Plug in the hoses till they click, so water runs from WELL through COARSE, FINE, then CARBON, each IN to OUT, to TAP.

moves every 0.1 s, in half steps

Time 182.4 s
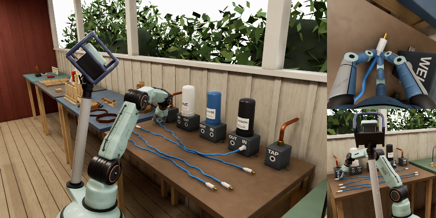C517 R489644661482585550590493544004t500480646i504501646m495499646e463576554

R499418487500514500500t500533478i462479456m540480456
R499400473500522500500t500528484i466481466m536483466
R499414448500538500500t500527484i466482466
R501446426498552499500t500529482i465481463m537482463
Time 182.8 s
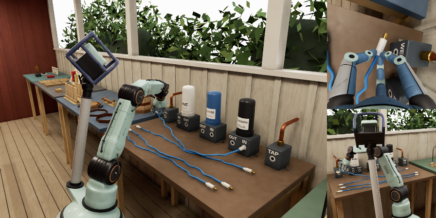C517 R490627654494585552597493523004t500479646i504501646m495499646e458568544

R504468408498560499500t500533479i462479457m540481457
R505480398498562499500t500536475i459478450m542479450
R510490395496562499500t500537474i458477447m543479447
R517496399496560501500
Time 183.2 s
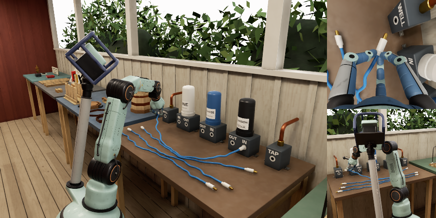C517 R491623634515585550598492484004t500480646i504501646m495499646e449558524

R527502406498560501500
R539508409500562500500
R551516412501562498500
R557522420498562499500
